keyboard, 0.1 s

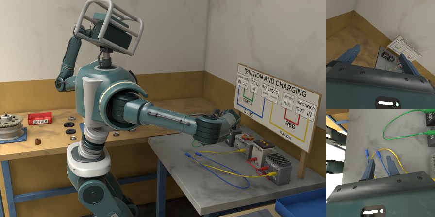R 223 644 1352, -32 78 53, 85 0 53, 34. L -230 268 1759, 92 29 28, 38 -41 -83, 110. Base. Camera 732, 1 34 94, 100 -3 0

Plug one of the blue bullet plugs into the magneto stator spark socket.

R> a1 f3 q2
